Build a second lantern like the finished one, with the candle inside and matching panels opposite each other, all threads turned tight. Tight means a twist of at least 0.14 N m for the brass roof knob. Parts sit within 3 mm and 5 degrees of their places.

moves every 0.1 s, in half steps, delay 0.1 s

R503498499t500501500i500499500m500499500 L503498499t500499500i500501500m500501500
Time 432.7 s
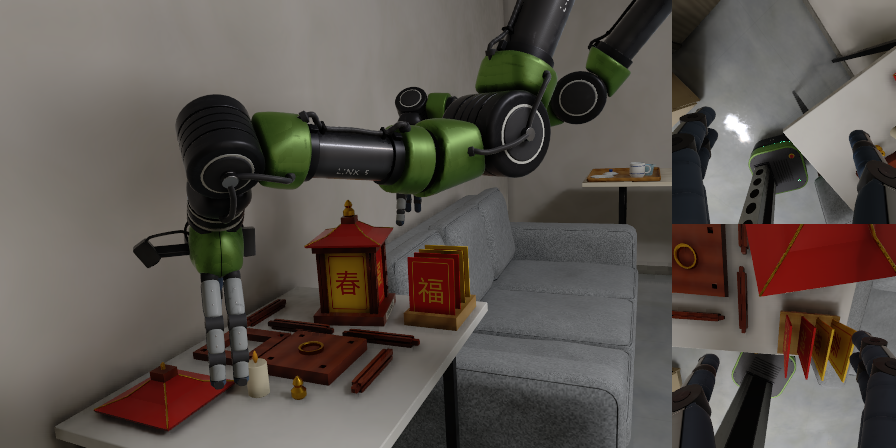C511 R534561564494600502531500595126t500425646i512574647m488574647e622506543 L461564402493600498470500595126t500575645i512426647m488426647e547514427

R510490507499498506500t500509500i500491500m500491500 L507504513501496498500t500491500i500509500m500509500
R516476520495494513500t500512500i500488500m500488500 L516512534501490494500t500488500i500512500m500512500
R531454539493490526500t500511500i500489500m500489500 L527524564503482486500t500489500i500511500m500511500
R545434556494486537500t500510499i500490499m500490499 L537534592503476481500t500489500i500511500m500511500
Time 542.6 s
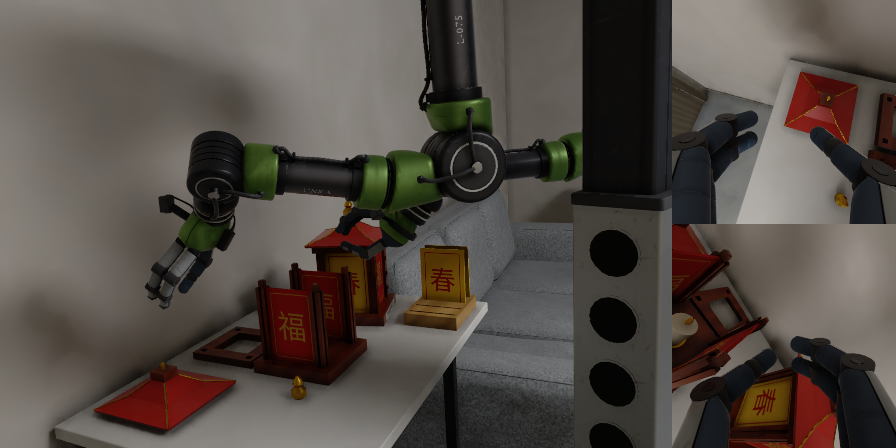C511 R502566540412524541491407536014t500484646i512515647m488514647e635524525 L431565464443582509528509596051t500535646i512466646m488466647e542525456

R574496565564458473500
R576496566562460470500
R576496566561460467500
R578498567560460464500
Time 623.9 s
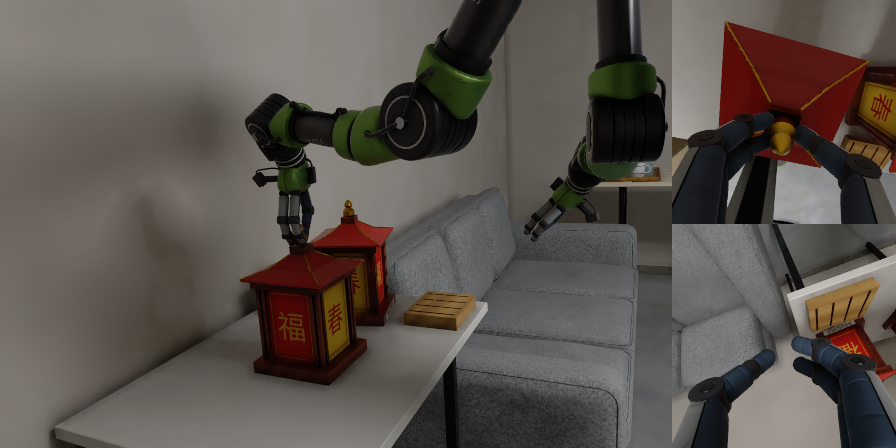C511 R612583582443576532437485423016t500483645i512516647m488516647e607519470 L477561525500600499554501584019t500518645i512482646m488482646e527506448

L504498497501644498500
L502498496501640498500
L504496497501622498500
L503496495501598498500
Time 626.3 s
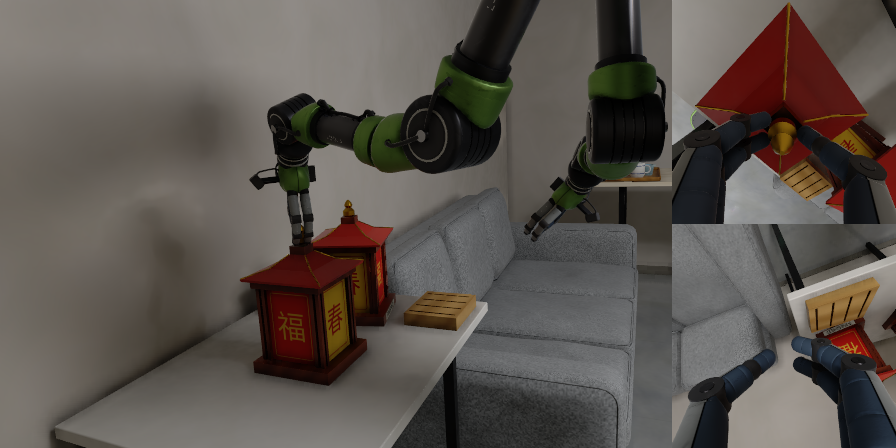C511 R612583582443576532437485423016t500483645i512516647m488516647e608519470 L476561525500600500465500594026t500522645i512479646m488479647e537513442

hold
hold
hold
hold
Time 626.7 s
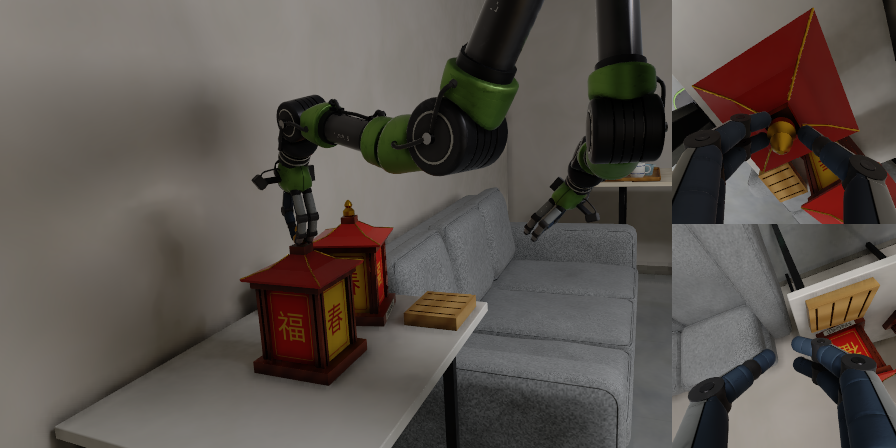C511 R612583582443576532437485423016t500483645i512516647m488516647e608519470 L476561525500600501454499589026t500522645i512479646m488479647e538514441

L501498498500502500500t500496500i500504500m500504500
L501498498500504500500i500505500m500505500
L501498498500508500500t500496500m500505500
L501500498500512500500t500501500i500505500m500500499
L501500498500524500500t500497499i500501499m500503499
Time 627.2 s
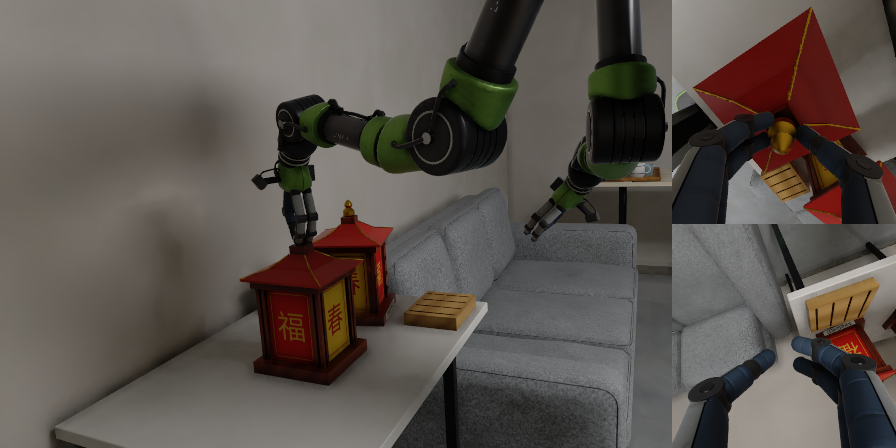C511 R612583582443576532437485423016t500483645i512516647m488516647e608519470 L476561525500600501458499591021t500520646i512483647m488481647e538513442

L501500498500542500500t500494498i500503498m500505498
L503500499498578499500t500495498i500502499m500504499
L503498499498610499500t500497499
L503498499501632498500
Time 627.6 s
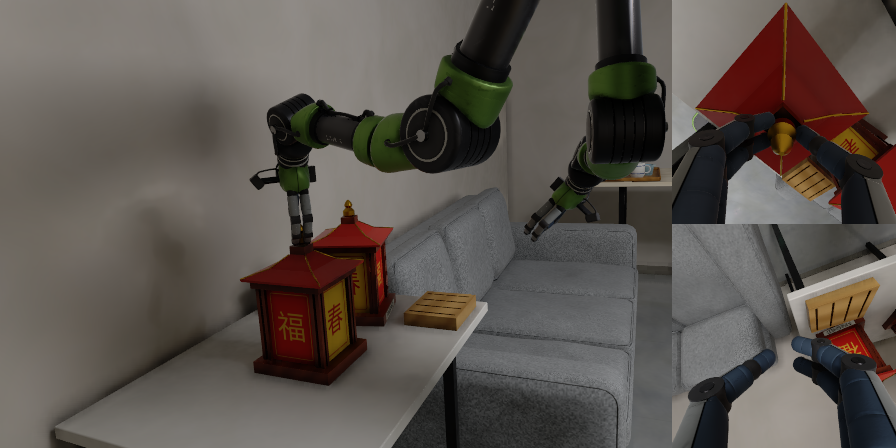C511 R612583582443576532437485423016t500483645i512516647m488516647e608519470 L476561525500600499495501600020t500519645i512483646m488482646e534511443

L503498499501640498500
L503498499503644499500t500496499
L504498497503644499500
L502498496501644498500t500495499i500503499m500504499
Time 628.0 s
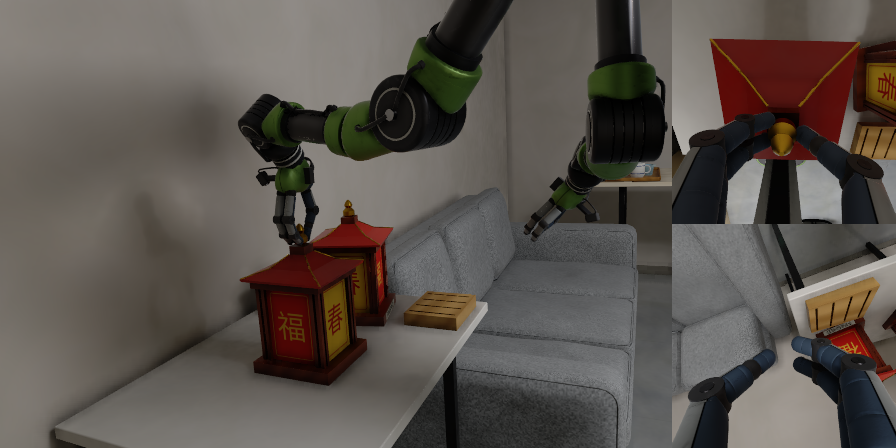C511 R612583582443576532437485423016t500483645i512516647m488516647e607519470 L477561525500600499571501570020t500519645i512483646m488482646e524503450

L502498496501640498500
L504498497501622498500
L504498497501598498500
L504498497499560497500
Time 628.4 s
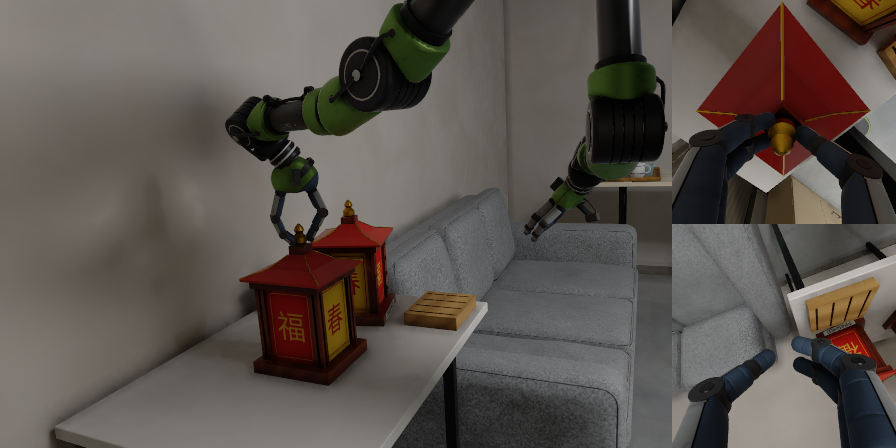C511 R612583582443576532437485423016t500483645i512516647m488516647e607519470 L477561525500600500600500504020t500519645i512483646m488482646e516489461

L502498496498530499500t500497499i500502499m500503499
hold
hold
Lm500502500
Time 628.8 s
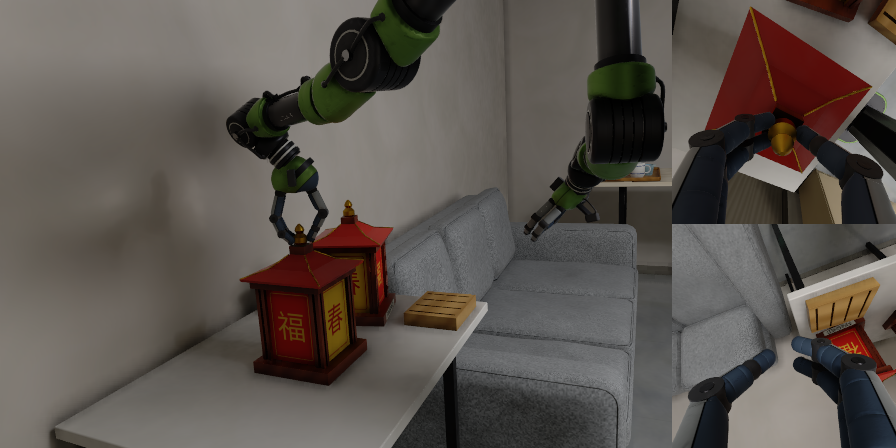C511 R612583582443576532437485423016t500483645i512516647m488516647e607519470 L477561525501600499600499491020t500520645i512483646m488482646e515484464

hold
L502498496502490501500t500498500i500501500m500501500
L502498496502476501500t500501500i500501500m500501500
L501498498502450501500t500502500i500498500m500499500
L499500497500420500500t500502500m500498500
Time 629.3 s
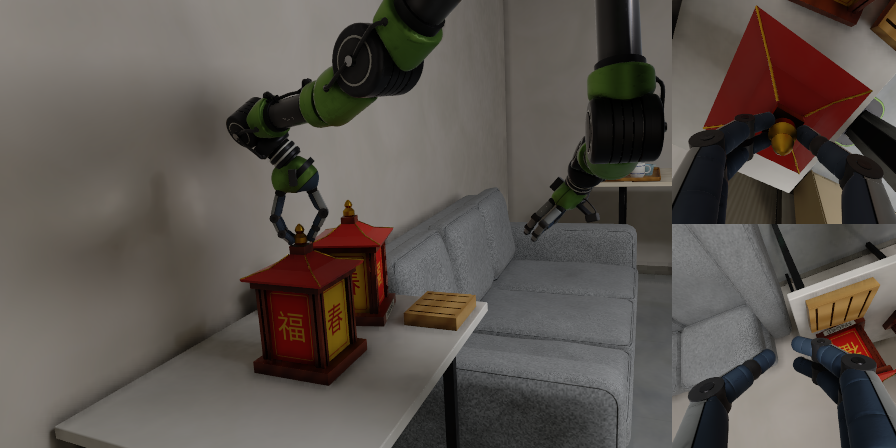C511 R612583582443576532437485423016t500483645i512516647m488516647e607519470 L477561525500600500600500503022t500521645i512483646m488481647e516488461

L501500498500396500500
L502498496503384499500
L504498497503380499500i500499500
L502498496503378499500
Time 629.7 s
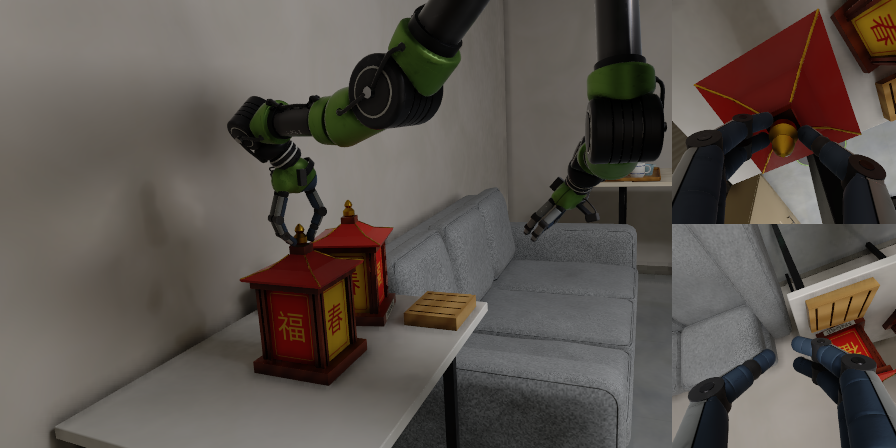C511 R612583582443576532437485423016t500483645i512516647m488516647e607519470 L477561525500600500578500563025t500522646i512481646m488479647e523501452

L501498498502378501500
L501498498502378501500i500499500
L503498499502380501500m500499500
L503498499502380501500i500499500
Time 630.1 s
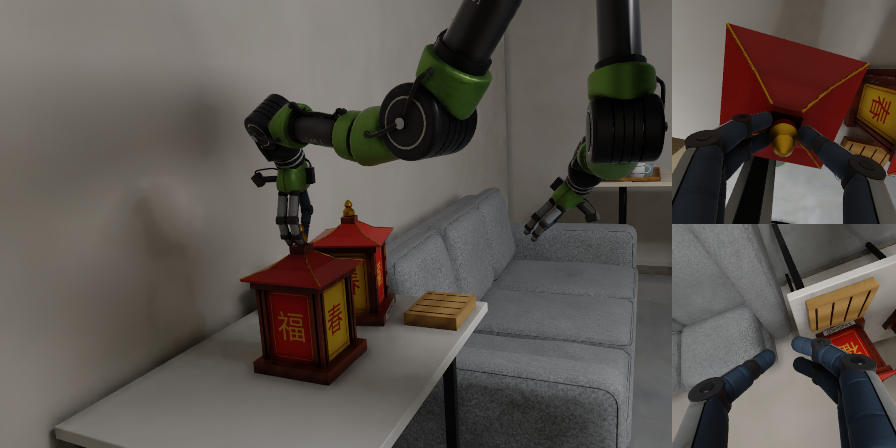C511 R612583582443576532437485423016t500483645i512516647m488516647e607519470 L476561525500600500517500599026t500522646i512480646m488479647e532510444

L503498499502390501500i500499500
L500498500502406501500
L502498501502432501500
hold
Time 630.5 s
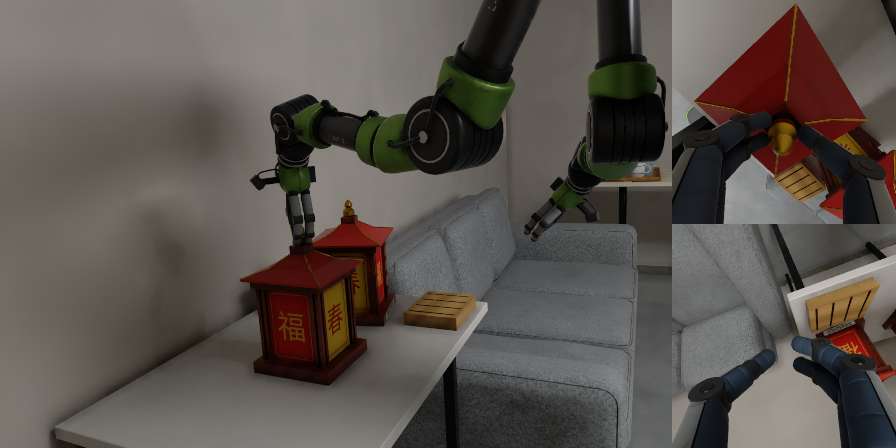C511 R612583582443576532437485423016t500483645i512516647m488516647e608519470 L476561525500600500460500592026t500522646i512479646m488479647e537513442

hold
L502500496500496500500
hold
hold
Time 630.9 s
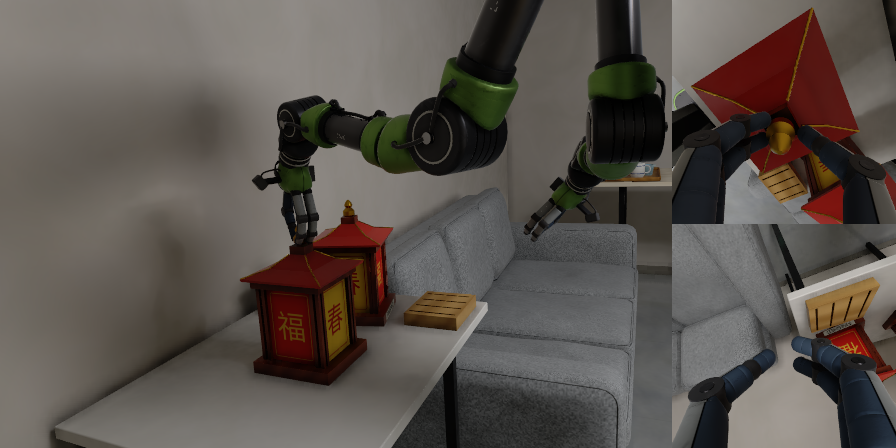C511 R612583582443576532437485423016t500483645i512516647m488516647e608519470 L476561525499600500454499589026t500522646i512479646m488479647e538514442

L502498496500502500500t500496500i500503500m500505500
L502498496500504500500t500495500i500504500m500506500
L501498498500508500500t500495500i500504500m500506500
L501498498500512500500t500500499i500501500m500501499
L501498498500526500500t500496498i500502499m500503498
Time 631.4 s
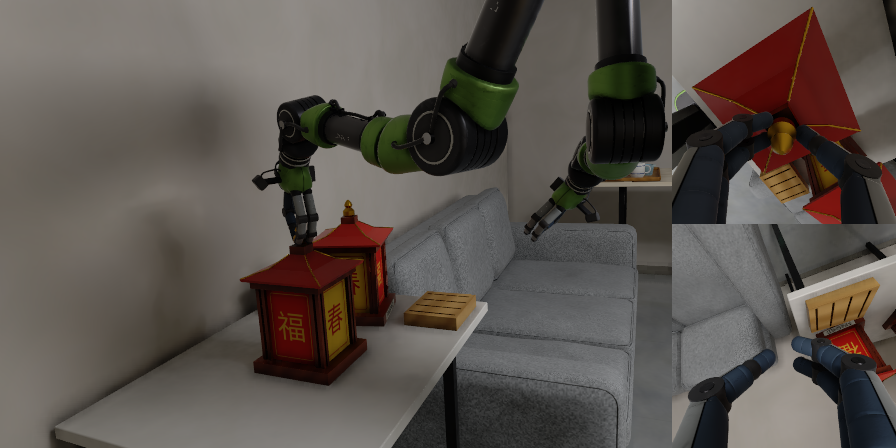C511 R612583582443576532437485423016t500483645i512516647m488516647e608519470 L476561525499600500457499590021t500519646i512481647m488482648e538513442

L501500498500542500500t500494498i500504499m500505498
L503498499500578500500
L504498497500610500500i500503499
L504498497501632498500
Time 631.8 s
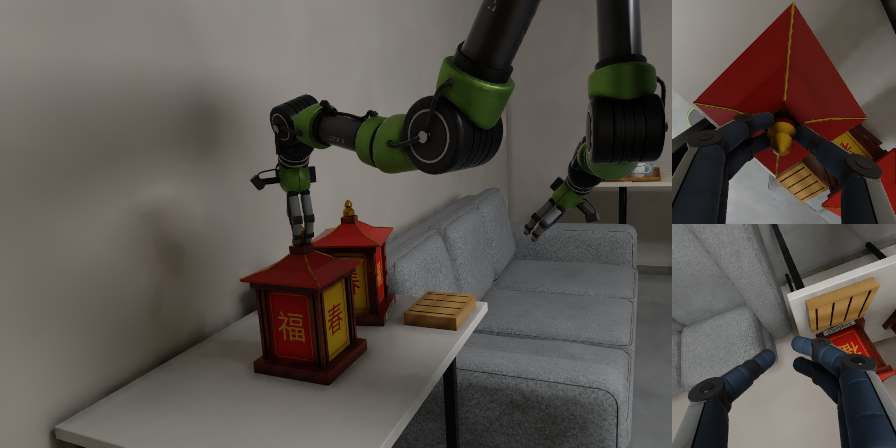C511 R612583582443576532437485423016t500483645i512516647m488516647e608519470 L477561525499600500486500599019t500518645i512482646m488482647e534512443

L501498498501640498500
L501498498501642498500
L503498499501644498500
L504496497501644498500
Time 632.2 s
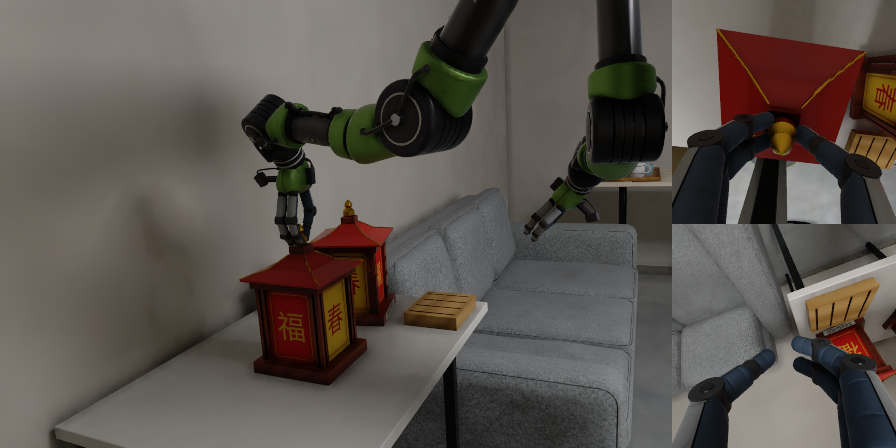C511 R612583582443576532437485423016t500483645i512516647m488516647e607519470 L477561525500600499563501578019t500518645i512482646m488483646e524503450

L502496496501640498500
L502496496501622498500
L504496497499598497500
L504496497498562499500
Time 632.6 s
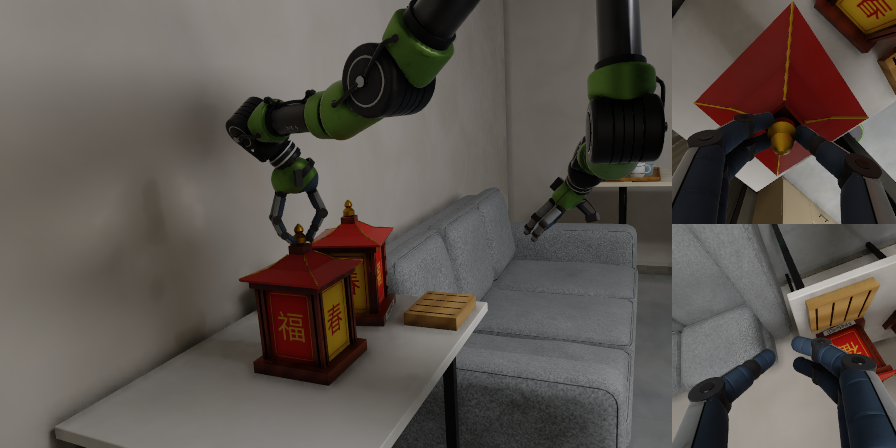C511 R612583582443576532437485423016t500483645i512516647m488516647e607519470 L477561525500600500599500511019t500518645i512482646m488483646e516489461

L504496497500530500500
hold
hold
hold
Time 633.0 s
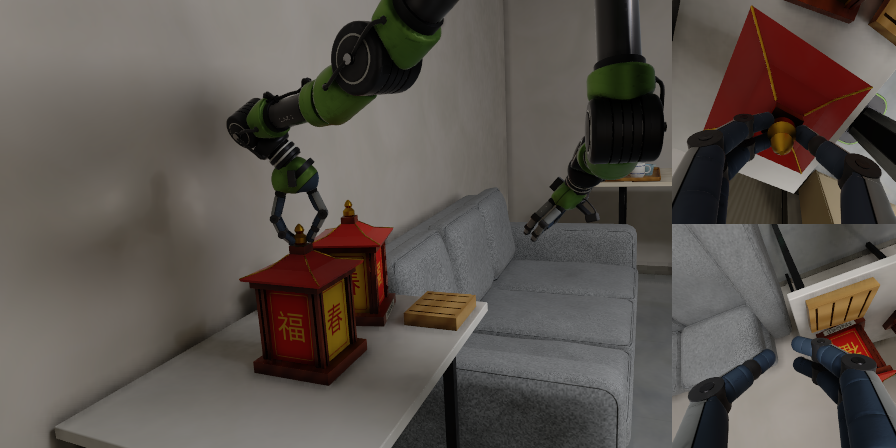C511 R612583582443576532437485423016t500483645i512516647m488516647e607519470 L477561525500600500600500491019t500518645i512482646m488483647e515486463

L502496496500484500500t500496498m500503499
L501496498500464500500t500499500i500501500m500501500
L501498498500432500500t500501500i500499500m500499500
L499496497500406500500t500502500i500498500m500498500
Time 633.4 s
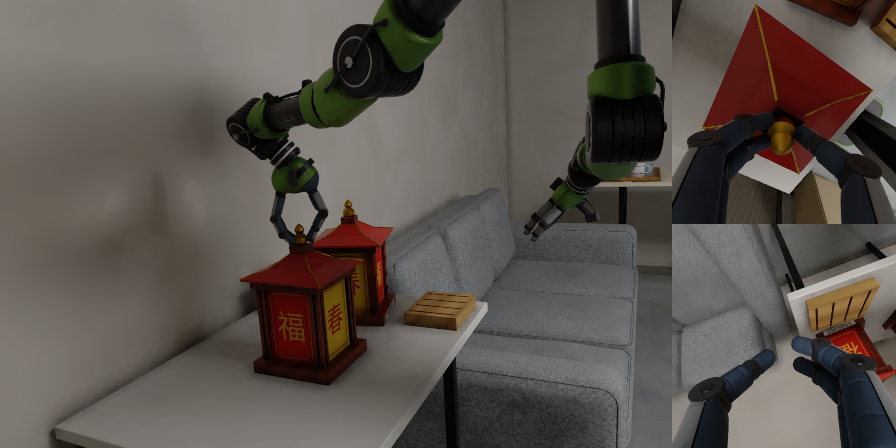C511 R611583582443576532437485423016t500483645i512516647m488516647e607519470 L477561525500600500600500503020t500519645i512482646m488482647e517490460

L502498496500388500500t500502500i500497500m500497500
L502498496500382500500
L501498498502380501500t500501500i500499500
L501498498502380501500
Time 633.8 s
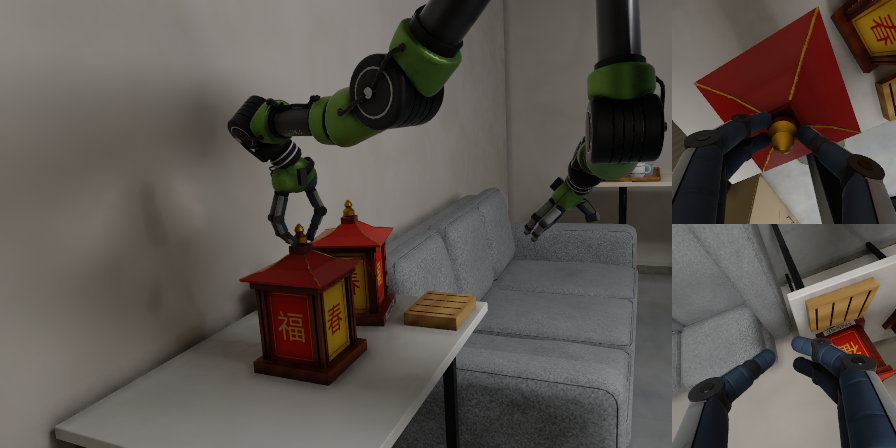C511 R612583582443576532437485423016t500483645i512516647m488516647e607519470 L477561525500600499578501563025t500522646i512479646m488479647e524502451

L501498498502380501500i500501500
L501498498502380501500
L501498498502378501500
L503498499502382501500
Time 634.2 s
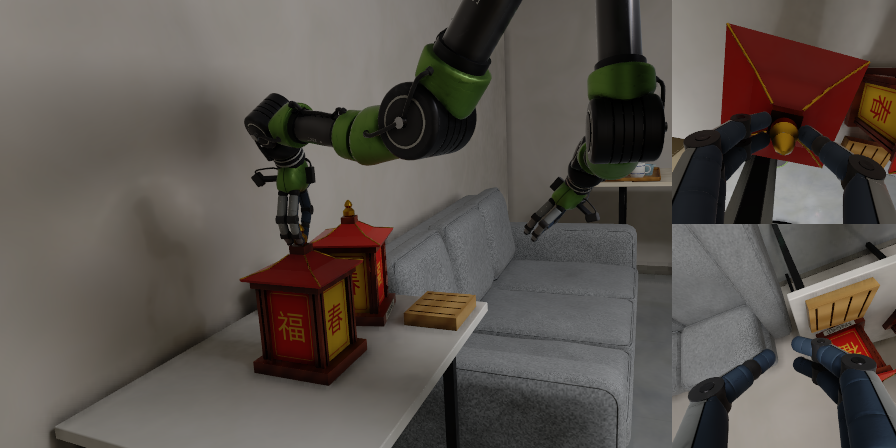C511 R612583582443576532437485423016t500483645i512516647m488516647e607519470 L476561525500600499518501598026t500522646i512480646m488479647e533511444

L503498499502396501500
L503498499502418501500
L501498498502448501500
hold
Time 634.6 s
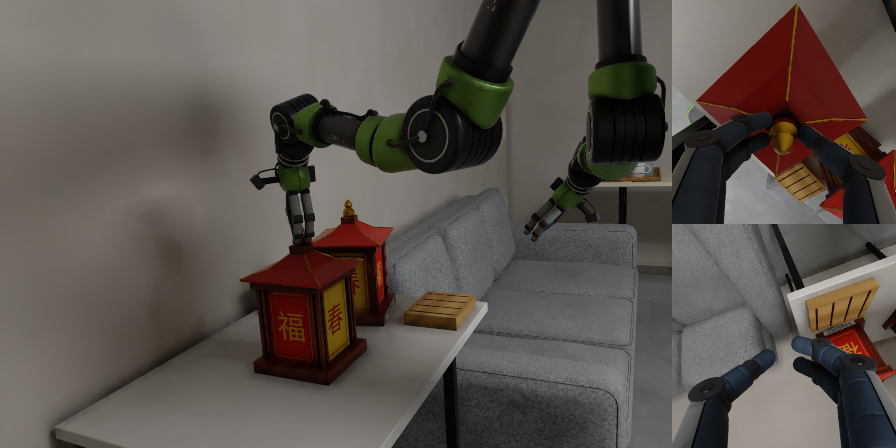C511 R612583582443576532437485423016t500483645i512516647m488516647e608519470 L476561525500600500461500592026t500522646i512480646m488479647e538513442

Li500499500
hold
hold
L503500499500502500500t500495500i500504501m500505500
L503500499500504500500m500506500
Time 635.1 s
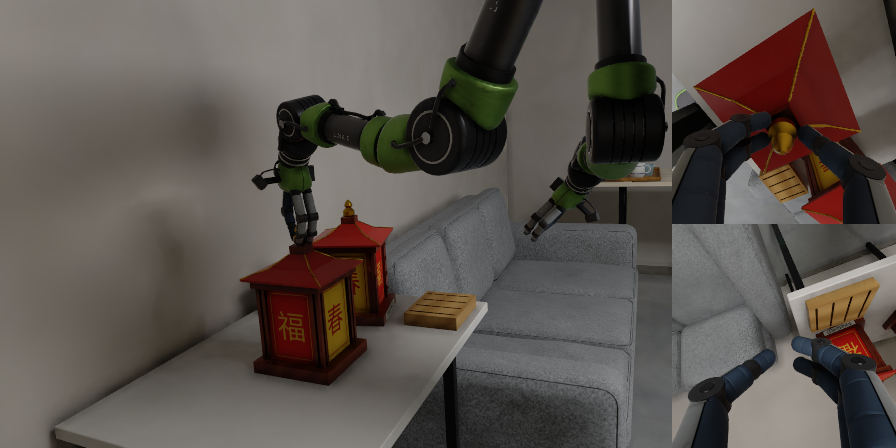C511 R612583582443576532437485423016t500483645i512516647m488516647e608519470 L476561525500600500455500589026t500522646i512479646m488479647e538513442

L501498498500508500500t500495500i500505500m500506500
L502498496500512500500t500500499i500506499m500501499
L502498496500526500500t500498499i500502499m500503499
L503500499500542500500t500494498i500503499m500505498
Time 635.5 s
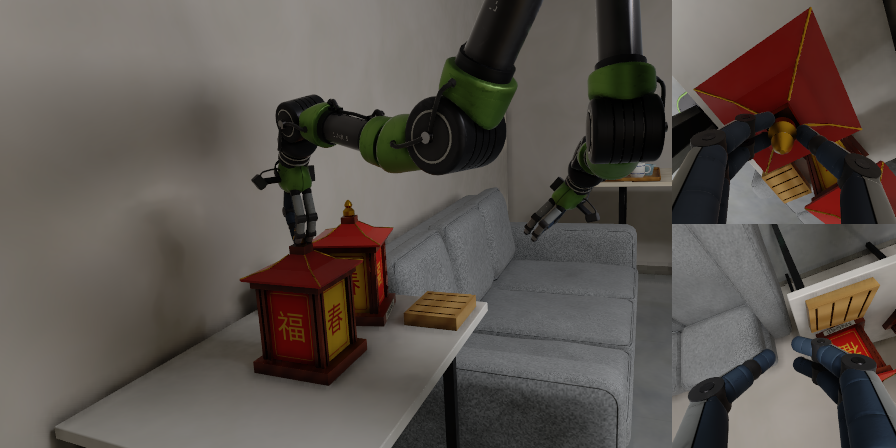C511 R612583582443576532437485423016t500483645i512516647m488516647e608519470 L476561525500600500459500591021t500520646i512483647m488482647e537513442

L503500499500578500500
L503500499498610499500
L503500499501632498500
L503500499501640498500i500503499
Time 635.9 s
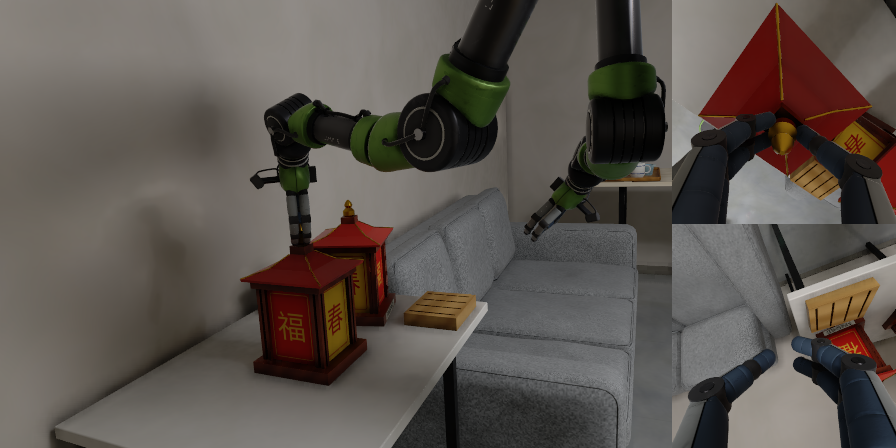C511 R612583582443576532437485423016t500483645i512516647m488516647e607519470 L477561525500600499506501600020t500519646i512483647m488482647e532510444

L503500499501642498500i500504499m500505499
L504500497501644498500t500493498
L504500497501644498500m500506499
L502500496501640498500m500506498
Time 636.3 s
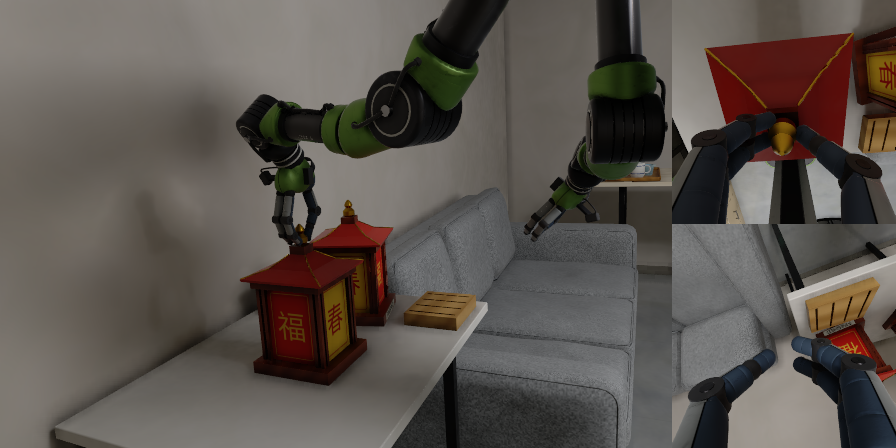C511 R612583582443576532437485423016t500483645i512516647m488516647e607519470 L477561525499600499578501562019t500519646i512484647m488482647e522499453

L505498496501622498500
L505498496499596497500
L505498496499560497500
Lt500495499i500503499m500505499
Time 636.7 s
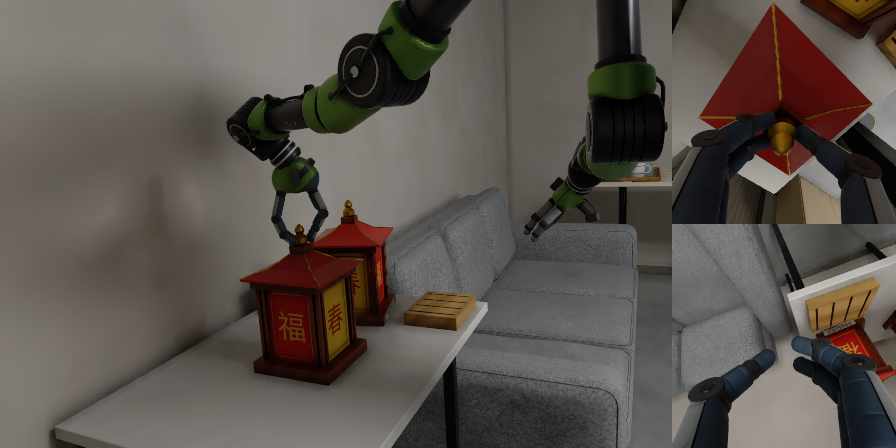C511 R612583582443576532437485423016t500483645i512516647m488516647e607519470 L477561525500600500600500499019t500519645i512483647m488482647e516486463

L502498496500510500500
hold
Lt500494498
Lt500495499
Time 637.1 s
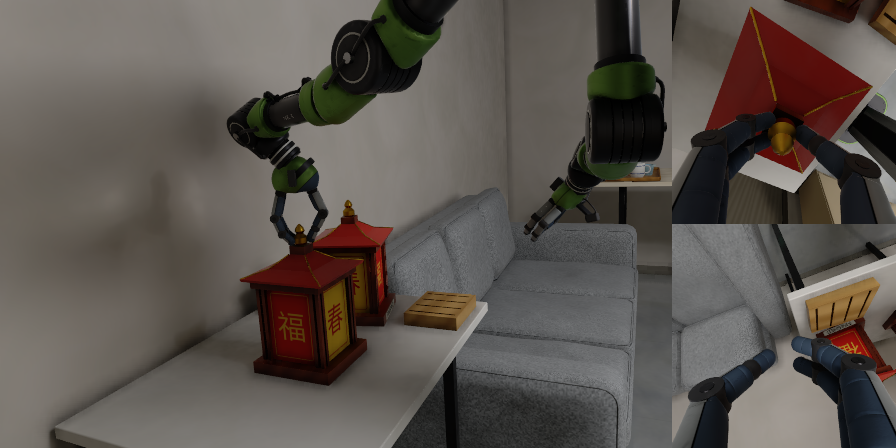C511 R612583582443576532437485423016t500483645i512516647m488516647e607519470 L477561525500600500600500491019t500519646i512483647m488482647e515485464

L502500496500492500500t500497499i500502499m500503499
L502500496500476500500t500501500i500501500m500501500
L499500497500450500500t500502500i500498500m500498500
L499500497502420501500t500503500i500497500m500497500
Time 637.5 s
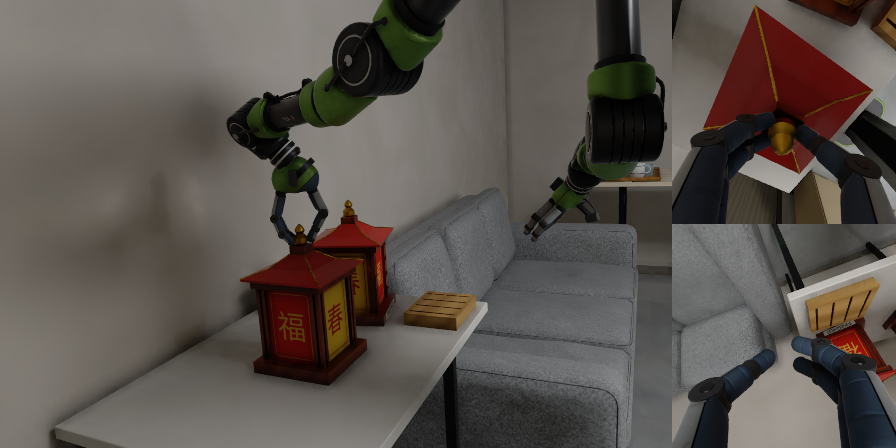C511 R612583582443576532437485423016t500483645i512516647m488516647e607519470 L477561525500600499600500503022t500520646i512483647m488481647e516488462

L499498497502396501500t500503500i500495500m500496500
L502498496502384501500
L504498497503380499500t500502500i500498500
L503498499503378499500i500499500
